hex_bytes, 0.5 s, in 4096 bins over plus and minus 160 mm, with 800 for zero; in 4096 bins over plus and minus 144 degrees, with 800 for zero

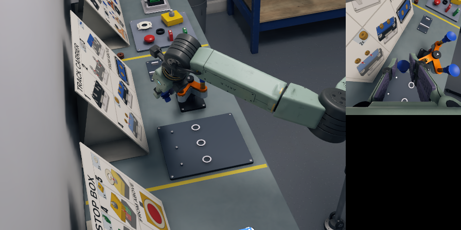R -93 793 1018, -27 82 51, 79 -12 60, 29. Camera 923, -5 66 75, 100 8 0

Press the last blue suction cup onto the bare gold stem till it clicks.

8C697B7217BD8F1888FCF
